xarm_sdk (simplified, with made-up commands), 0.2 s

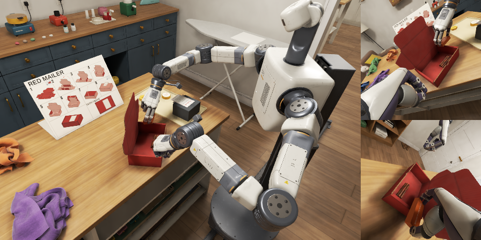R 617 -97 926, 29 -2 -96, 13 99 1, 68, tips 15 6 125, 24 90 125, 6 86 125, -10 43 56, -22 41 51. L 520 196 966, -6 -12 -99, -88 48 0, 0, tips 15 -41 124, 23 -50 125, 6 -50 125, -10 -41 60, -21 -40 55. Base. Camera 512 856 1683, -4 -77 -63, -100 1 5
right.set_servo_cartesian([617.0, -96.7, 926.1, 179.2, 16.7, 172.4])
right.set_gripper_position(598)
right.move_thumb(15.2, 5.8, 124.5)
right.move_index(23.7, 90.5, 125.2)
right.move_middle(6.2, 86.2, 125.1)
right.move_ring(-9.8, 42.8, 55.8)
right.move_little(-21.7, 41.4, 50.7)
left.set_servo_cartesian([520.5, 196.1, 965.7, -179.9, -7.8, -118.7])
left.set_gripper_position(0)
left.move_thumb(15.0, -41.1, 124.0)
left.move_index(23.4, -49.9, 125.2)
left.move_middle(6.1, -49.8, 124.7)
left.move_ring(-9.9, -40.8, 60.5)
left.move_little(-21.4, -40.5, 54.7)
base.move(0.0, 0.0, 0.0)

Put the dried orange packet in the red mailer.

right.set_servo_cartesian([621.8, -42.1, 921.1, 178.9, 17.1, 175.3])
right.set_gripper_position(466)
right.move_thumb(16.5, 17.9, 124.5)
right.move_index(23.1, 82.2, 125.3)
right.move_middle(6.2, 81.6, 124.8)
right.move_ring(-9.9, 43.4, 55.5)
right.move_little(-21.0, 40.6, 51.5)
left.set_servo_cartesian([520.4, 196.2, 965.3, -179.9, -7.9, -118.7])
left.move_thumb(15.8, -44.3, 123.0)
left.move_index(22.7, -47.7, 124.4)
left.move_middle(6.0, -48.1, 123.8)
left.move_ring(-10.0, -41.0, 60.3)
left.move_little(-20.7, -39.7, 55.3)
base.move(0.0, 0.1, 0.0)
